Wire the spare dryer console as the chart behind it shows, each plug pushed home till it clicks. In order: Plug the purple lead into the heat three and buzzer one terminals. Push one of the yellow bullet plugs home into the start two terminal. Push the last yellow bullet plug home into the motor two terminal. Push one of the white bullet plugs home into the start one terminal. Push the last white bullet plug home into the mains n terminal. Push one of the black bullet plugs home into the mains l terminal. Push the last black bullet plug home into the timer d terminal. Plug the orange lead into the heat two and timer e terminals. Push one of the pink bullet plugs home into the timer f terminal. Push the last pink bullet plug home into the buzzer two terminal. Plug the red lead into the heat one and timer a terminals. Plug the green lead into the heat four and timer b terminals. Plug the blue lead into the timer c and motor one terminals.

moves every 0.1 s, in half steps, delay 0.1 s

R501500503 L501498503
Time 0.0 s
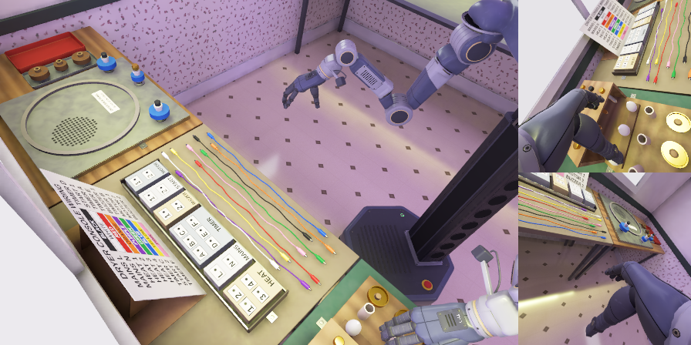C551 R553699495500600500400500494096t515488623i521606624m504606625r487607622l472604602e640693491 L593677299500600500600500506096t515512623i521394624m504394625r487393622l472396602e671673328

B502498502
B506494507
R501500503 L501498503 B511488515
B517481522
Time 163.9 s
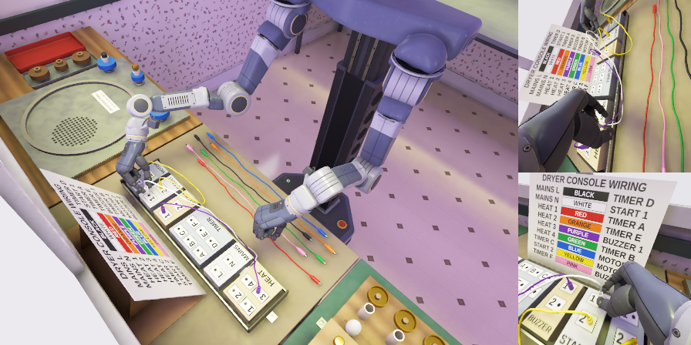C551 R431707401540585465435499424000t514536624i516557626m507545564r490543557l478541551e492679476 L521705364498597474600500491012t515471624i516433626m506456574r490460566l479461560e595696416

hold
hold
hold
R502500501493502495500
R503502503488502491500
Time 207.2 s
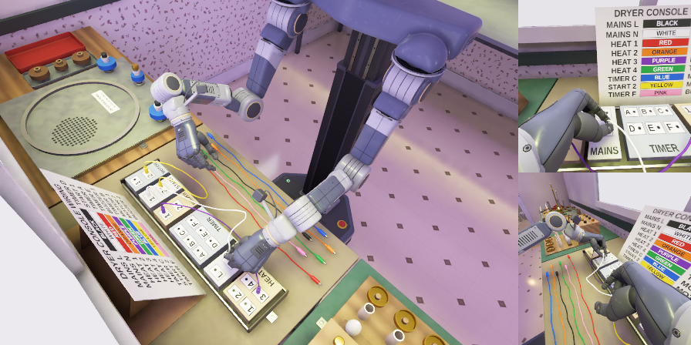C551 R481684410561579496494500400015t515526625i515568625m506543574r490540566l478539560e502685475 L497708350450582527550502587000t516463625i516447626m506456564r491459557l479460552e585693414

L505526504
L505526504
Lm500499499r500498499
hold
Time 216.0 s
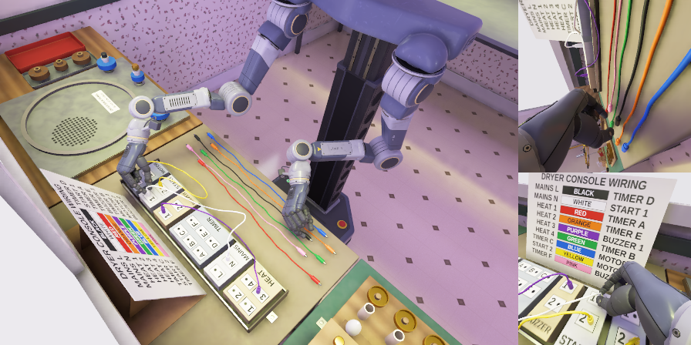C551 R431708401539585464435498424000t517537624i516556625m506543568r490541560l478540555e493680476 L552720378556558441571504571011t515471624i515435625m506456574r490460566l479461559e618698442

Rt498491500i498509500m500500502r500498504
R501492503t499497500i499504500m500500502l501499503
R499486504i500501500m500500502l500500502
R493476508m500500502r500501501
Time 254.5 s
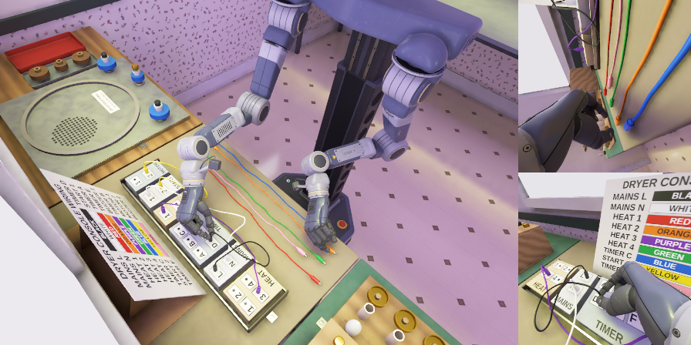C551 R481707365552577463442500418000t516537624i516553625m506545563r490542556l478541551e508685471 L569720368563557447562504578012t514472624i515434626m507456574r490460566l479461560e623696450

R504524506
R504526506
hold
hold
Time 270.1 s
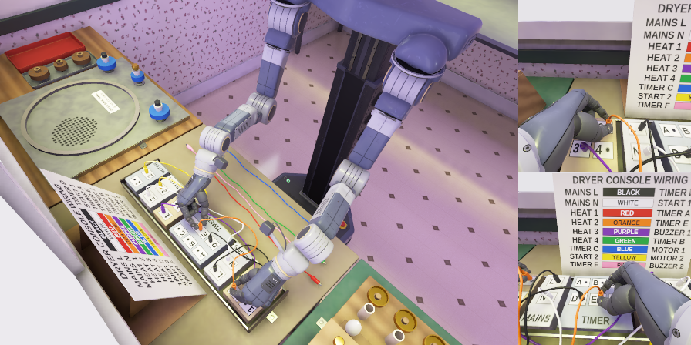C551 R474709374529581450413501451000t514538624i516559626m507545563r490543557l478541552e515692480 L503709330448581526543499590000t515463625i516442626m507455564r490457557l479458552e581688404

R501512503t501511497i501489496 L501512503
R501514503t501512497i501487496r500500499l500500499 L501512503t501489496i501511497m500500499
R501514503t502514496i502486495 L499514502t501487495i501512496
R501514503t502516495i503485495m500500499 Lt501486495i502514495r500500499l500500499
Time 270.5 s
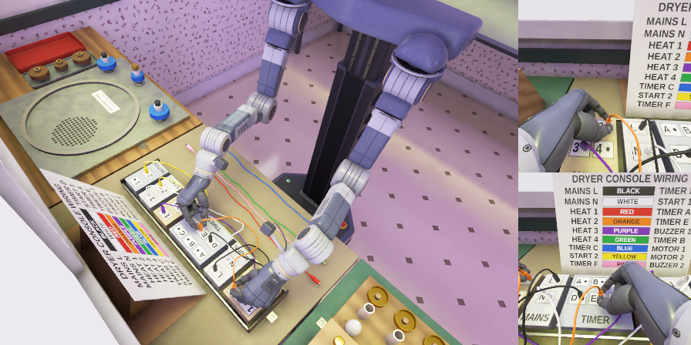C551 R474710374529581449413500451000t515537625i516558626m507545563r490543557l478541552e516692481 L503709330447581525543500590000t515463625i516441626m507456564r490457557l479458552e581688405

Rt502517494i503483494 Lt500485495i502516494
Ri502482493 L500508504t501484494i503518493m500499499
Rt501517493 Lt500483494
hold
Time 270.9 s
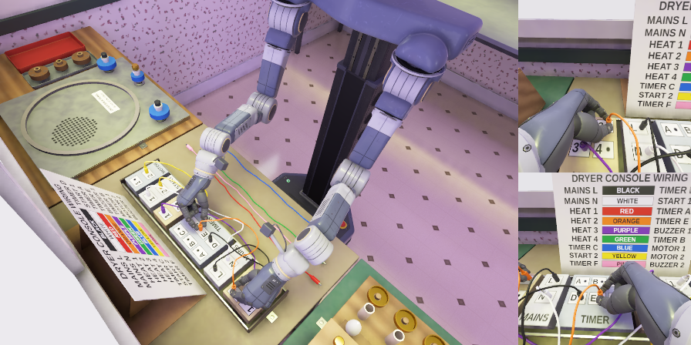C551 R474710374529581449413500451000t516538625i516558626m507545563r490543556l478541551e516692481 L503710329447581525543500590000t516462624i516442626m507455563r490457556l478458551e581688405

Lt500485495i502516495
R502508501t500514495i502486495m500500502r500500501l500500501 Lt500493498i501507498
R502506501t500504498i501495498r500500503 L499504504t500501500i499500500
R502504501t499495499i500503499m499499506r500498507l501498504 L499502504t500502500i500499500
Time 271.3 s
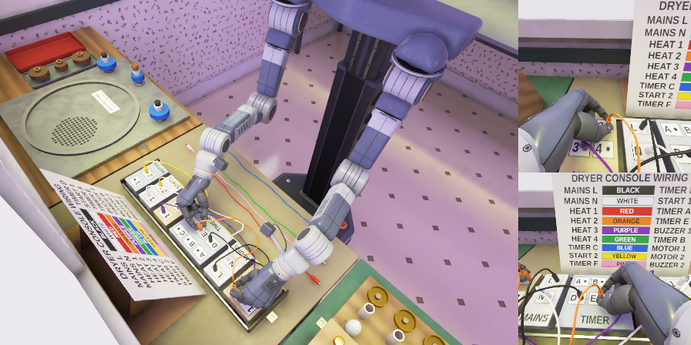C551 R474710374529581449413500451000t516538624i516558626m507545563r490543557l478541551e516692481 L503710330447581525543500590000t516462624i516441626m507455563r490457556l478458551e581688405

R503502503t499493500i499505500m499499509r500499505l501498507 Lt500503500i500497500
R503496503t499492500i499505500 L499494502t500504500i500496500
R502488501t499495501r500500502 L501488503t500505500i499495499m500502503r500502502l500501501
R500482500t500498500i500501500m500500502r500500502l500500502 L499482504i499498499m500500504r500501504l501502505
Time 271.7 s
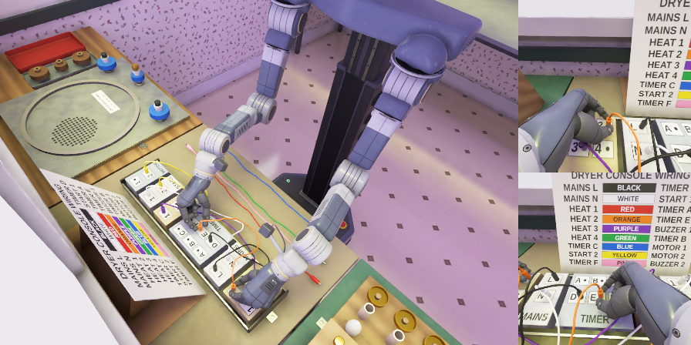C551 R474711374529581450413501451006t515532624i515563626m506544571r490541563l479539557e516692481 L502711330448581526543499590004t516465625i516438627m507455563r490457556l478458551e581688405

R500480500m500500502 L499480504t499503500m499500505l500501504
R500482500t500501500r500500502 L497482501m499500503r500501507l500501503
R500488500r500499501 L497488501m500503505r500501505l500500502
R502492501r500499501 Lm500502505r500501505
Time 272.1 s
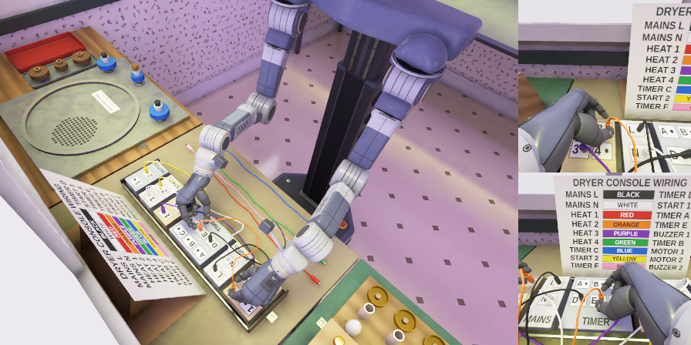C551 R474707373529581450413501451009t515530624i515564626m506544574r490541565l478539559e515692480 L502707330448581526543499590009t515470625i515436626m506455568r490459561l478460555e580688404

R501496503r500499501 L501496503l501500502
hold
Lm500499502l500500502
Rt500502500i500498500 Lt500498500i500502500m500499502l500501503
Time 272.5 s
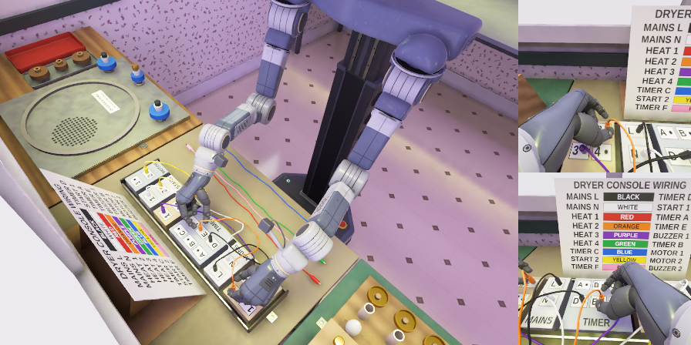C551 R474706373529581450413501451008t515530624i515564626m506544574r490540566l479539559e515691479 L502706330448581526543499590008t515470625i515436626m506457572r490460566l479460557e580688404

R502500501t500505500i500494500 Lt500494500i500506500
L499500502
R502500501t500505500i501494500 Lt500495500i501506500
Rt500505500i501494500 Lt500495500i501506500
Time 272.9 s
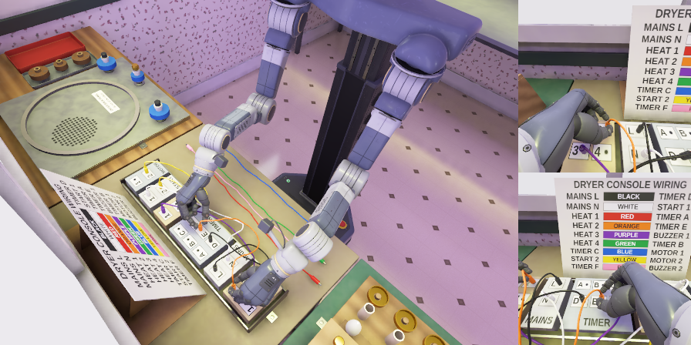C551 R475706373529581450413501451002t515534624i516559626m506544574r490540566l479539559e515691479 L502706330448581526543499590001t515465625i516441626m506457574r490460566l478461560e580688404

Rt500505500i501494500 L501500503t500495500i501506500
Rt500505500 Lt500497500i501506500
R501502503t501504499i501494498 Lt500496498i500505498l500500499
Rt501510497i502489496m500500498r500500498l500500499 L501502503t501488496i502512496m500500498r500500498l501499498
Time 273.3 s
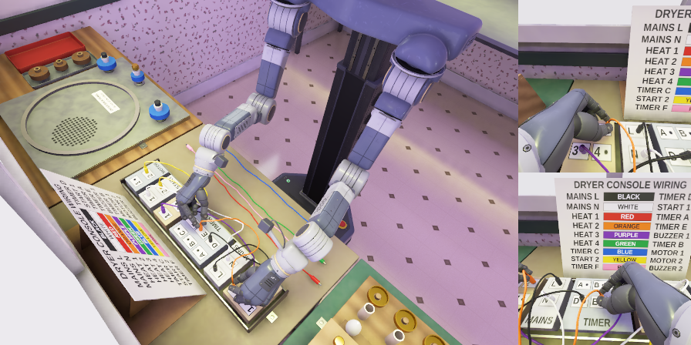C551 R475706373529581450413501451000t515537625i516555627m506544574r490540566l479539559e515691479 L502706330448581526543499590000t515463625i516445627m506457574r490460566l478461560e580688404

Rt501514495i502484494m500500497r500500497l501500497 Lt501483495i502515495m500500497r500500497l501500497
Rt501515495 Lm500500497l501499497
Rm500500497r500500497 Li502513495m500500497r500500497
Rm500500497r500500497l501500498 Lm500500497r500500497l501500498
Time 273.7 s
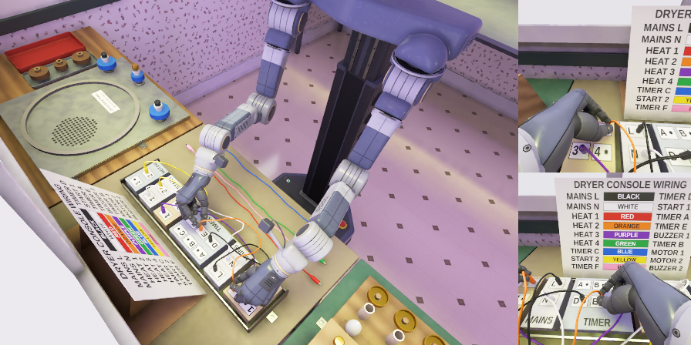C551 R475706373529581450413501451000t515538625i516554626m506544572r490540563l479539557e515691479 L502706330448581525543499590000t515464626i516448626m506456571r490460563l479461557e580688404

Rm500500497l501500498 Lm500500497l500500498
R497502501m500500497r500500497l500500498 L500504500m500500497r500500497l500500498
R495504502m500500497r500500497l500500498 L500504496
R497510503 L501510496m500500497r500499497l500499498
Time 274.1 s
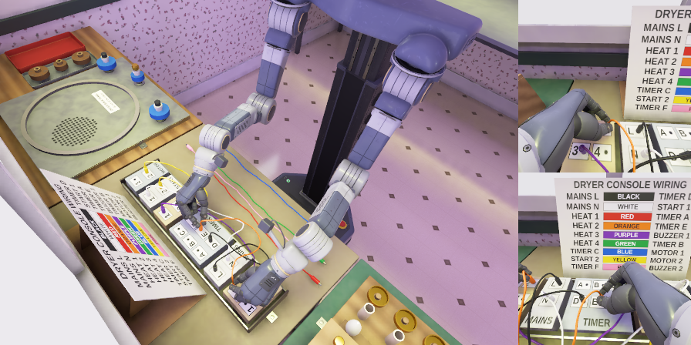C551 R474706373529581450413501451000t515538625i516554626m506544568r490540560l479539555e515691479 L502706330448581526543499590000t515462625i516447626m506456568r490460560l479460554e580688404

R499516502m500500497r500501498l500501498 L503516499
R501522503 L502522501m500500497r500499498l500499498
R501526503m500500497r499501498 L501528503
R501530503 L503530503
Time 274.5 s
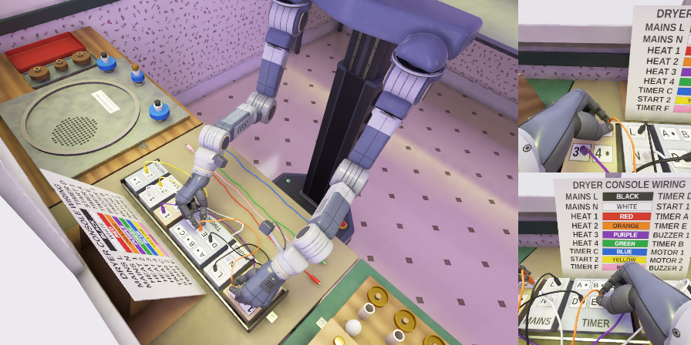C551 R474707373529581448413500451000t517538625i516554626m506544565r491541558l479540552e515691480 L502707329447581525543500590000t517462626i516446626m506456565r490459557l479459552e580687403

R501530503m500501498r499501499l500501499 L502532505m500499499r499499499l500499499
R503528503 L500528504
hold
Rr500502499l500501499 Lm500499499r500499499
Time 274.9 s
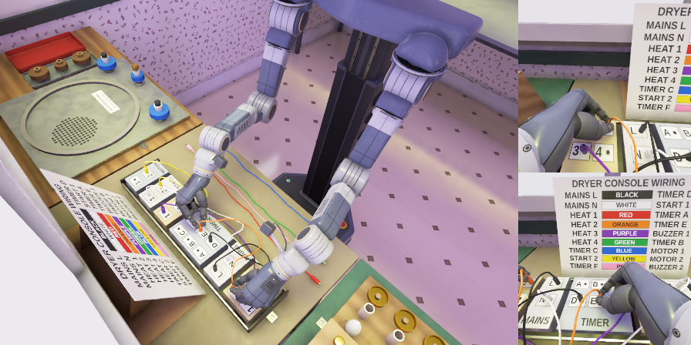C551 R474708373528580448413499451000t517538625i516553626m506545563r490541557l478541552e515692480 L502708329446581524543501590000t518462626i516447626m506455563r490458556l478458551e580688404

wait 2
R502520501504500500500t499511496i502489496m500500502r500500501l500499501 L499520504501500496500t498487495i502511496m500501502r500500501l500500501
R502510501503500499500t498502498i500499499m500498504r500497503 L499510504501500498500t497497498i500501499m500502506r500500503l500500503
R502506501t498494499i499509499m500498509r500497506l501498505 L499506502t497506499i499491500m500500508r500502508l501502507
R502502501500500500500t498492499i499511499m500499505r500499506l501498507 L501502503500500500500t498508499i499489499m500501509r500501506l501503507
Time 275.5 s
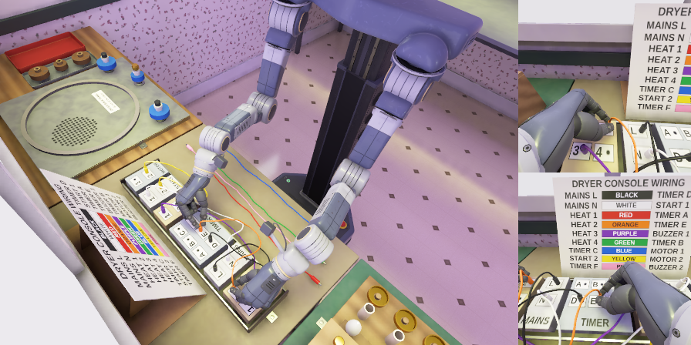C551 R474708373529580448413499451000t517537625i516554626m506545564r490542557l478541552e515692480 L502708329446581524543501591000t517463625i516446626m506456565r490458557l478458552e580688404

R503500503t498492500i499513500m500500503r500500504 L501498503t497509499i498488499m500500505
R501494503t498494500i499507500m500500502r500500502 L501494503i499493499m500501504r500500502
R500488506t499498500i499502500m500500502r500500502l500500502 L506488502t499502500i499498500r500500502l500500501
R497480514m500500502r500500502 L509486499
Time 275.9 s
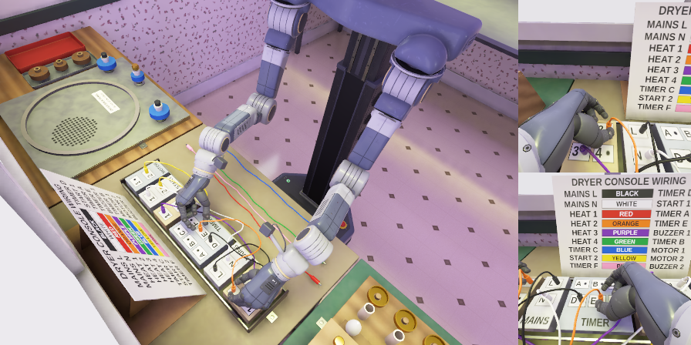C551 R474709373529580448413500451011t515529624i515566625m506543570r490540563l478539558e516692481 L502708329447581524543501590011t515472624i515435625m507456573r490459563l479461559e580688404

R490468524t501501500m500500502r500500502 L517474496r500500502
R485454533m500500502r500500502 L524462494i500501500r500501501
R486446540507498505500m500500502 L524454499496502494500t500499500r500501501
R490444548515496510500 L524450505491504484500
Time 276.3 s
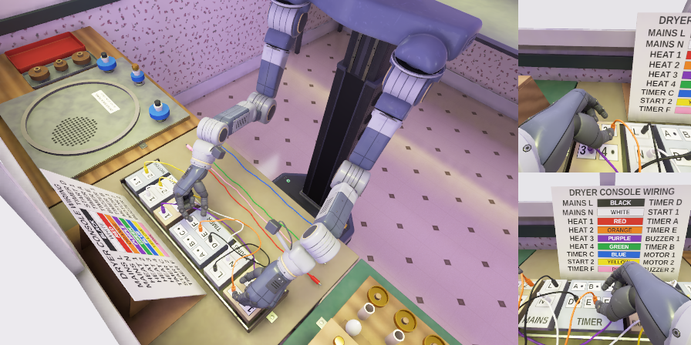C551 R472702378528580448413499451011t515528624i515566625m506543573r490540565l478539559e515692482 L506703328446581524542501591011t515472624i515435625m507457574r490459566l478461559e581688403

R491456555523496513500 L525454519488506476500
R488474562530494516500 L529464531484508470500
R488490568531494519500 L531480541483508467500
R489500571530494521500 L534492544482508469500
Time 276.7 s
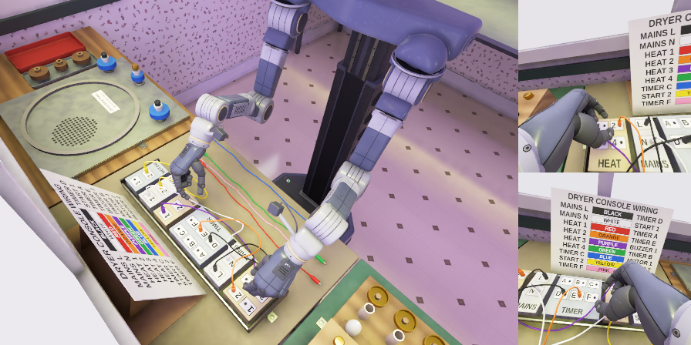C551 R469693390521590463414499448010t515529624i515566625m506543574r490540566l478539559e512691481 L512694331462591518546502589010t515471624i515435625m507457574r490460566l478461559e581687402

R490506569530494521500 L534500544482508469500
R490508567531494519500 L536506545482508469500
R490510569531494519500 L536510545482508469500
R491512570530494521500 L534512544480508468500
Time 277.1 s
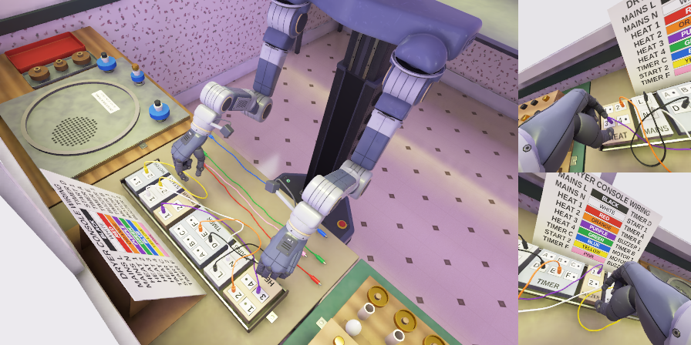C551 R466694406507599486417498445010t515529624i515566625m506543574r490540566l478539559e511692484 L521694340485599506552502585010t515471624i515435625m507457574r490460566l478461559e584690406

R490512569530496523500 L534512544480508470500
R490510569528494522500 L536512545480508470500
R490510569528494522500 L537514543480506470500
R490512569530496523500 L537514543480506470500
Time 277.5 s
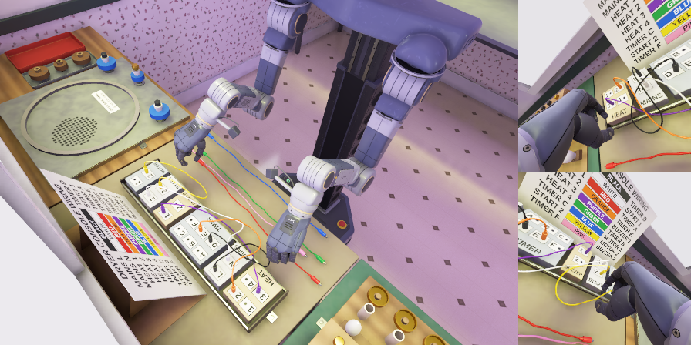C551 R463697423491599508420497440010t515529624i515566625m506543574r490540566l478539559e514695490 L529697349509599490557503582010t515471624i515435625m507457574r490460566l478461559e588694413

R490514567530496523500 L535516542480508470500
R490514567528494522500 L535520542479508472500
R492516568527494524500 L533526541477506471500
R492522568527496524500 L530532538477506471500
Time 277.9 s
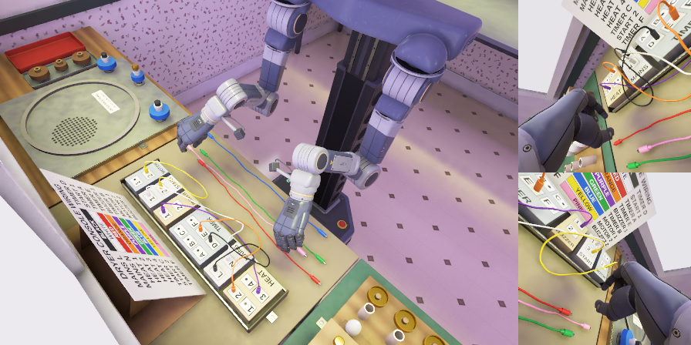C551 R459700438473592529423497437010t515529624i515566625m506543574r490540566l478539559e519698498 L538700357529592473562503578010t515471624i515435625m507457574r490460566l478461559e595698422

R493534562527496524500 L528540533476506473500
R493544555527496524500 L524548527476508473500
R496554543526494526500 L517550522476508473500
R497558529526494526500 L511550515476506475500
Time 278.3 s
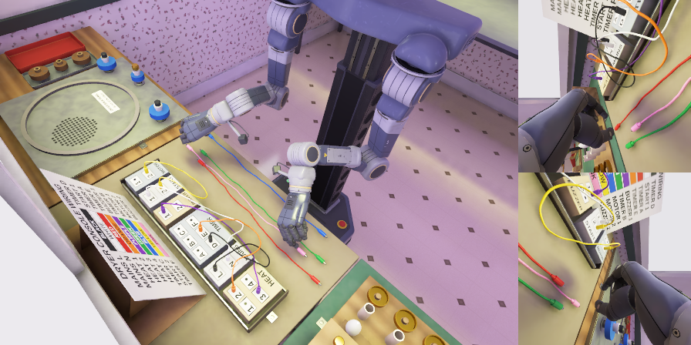C551 R457706453456578546425497434010t515529624i515566625m506543574r490540566l478539559e530700510 L545709364545577456567503574010t515471624i515435625m507457574r490460566l478461559e605699432

R499554519523496522500 L506544511477506478500
R499544513519496518500 L503536508481504482500
R501530509511498511500 L502524505489502489500
R501518507504500506500 L504514501495502496500
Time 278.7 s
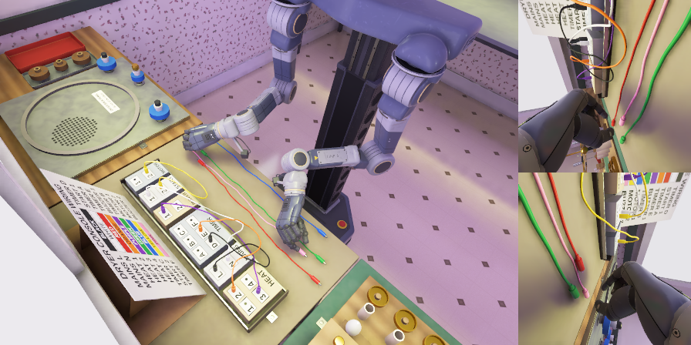C551 R455717458443560556429497430010t515529624i515566625m506543574r490540566l478539559e537699517 L547718366555560442571504571010t515471624i515435625m507457574r490460566l478461559e610699437

R501508503 L504508501
R501502503
hold
hold
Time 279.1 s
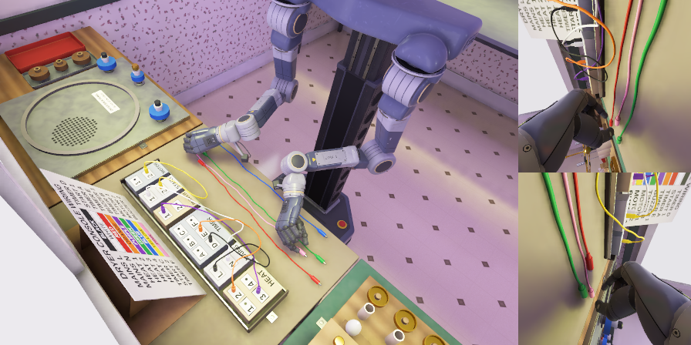C551 R455720459441557557429496430010t515529624i515566625m506543574r490540566l478539559e537699518 L547720366556557440571504570010t515471624i515435625m507457574r490460566l478461559e611699438

hold
R502510501 L502510501
R502522501 L502522501500498500500
R500524500 L502524501
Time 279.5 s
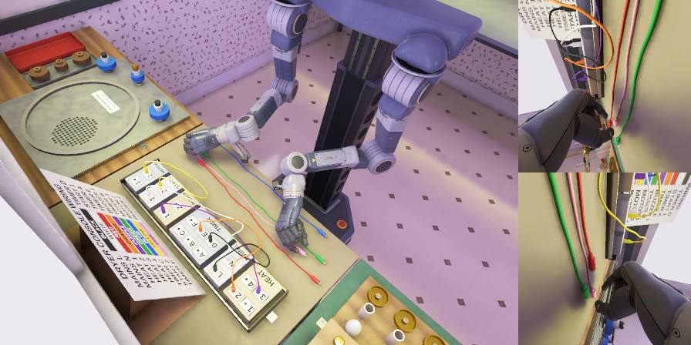C551 R455722459441557557429496430010t515529624i515566625m506543574r490540566l478539559e538699518 L547722366556557440571504570010t515471624i515435625m507457574r490460566l478461559e611699438

R500520500 L500518500
R502514501 L500514500
R502508501 L502508501
R502506501 L502506501t502500500
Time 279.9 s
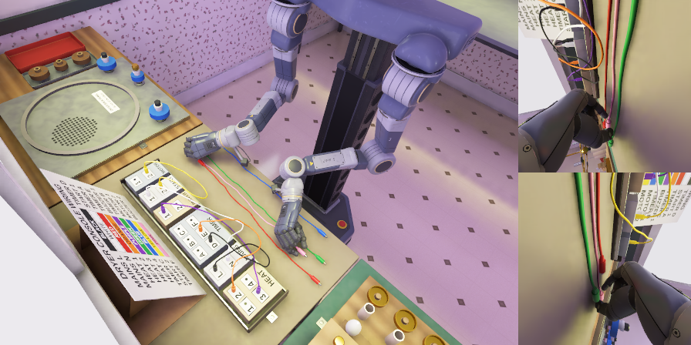C551 R455725459441557557429496430010t514529624i515566625m506543574r490540566l478539559e538699519 L547725366556557440571504571010t513471624i515435625m507457574r490460566l478461559e611699438

L502506501t503500500
R499504502 L503506499t504500500
Lt505500500
Rt503505499i501495499m500501499r500500499l501500499 Lt504496500i500503500
Rt503510498i502491498m500500497r500500497l501500497 Li501504500
